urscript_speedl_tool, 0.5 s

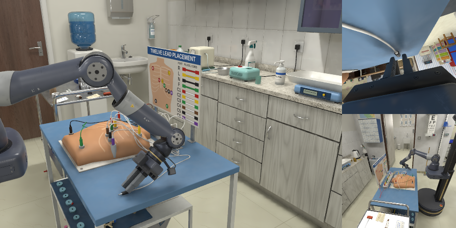R -147 537 832, -67 62 -41, 52 0 -85, 21. Base. Camera 563, 0 32 95, 100 1 0

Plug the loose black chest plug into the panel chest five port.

speedl(in_tool([0.016, 0.000, 0.015, 0.00, 0.00, 0.00]), a=5)
rq_move(255)
set_base([0.000, 0.000, 0.000])
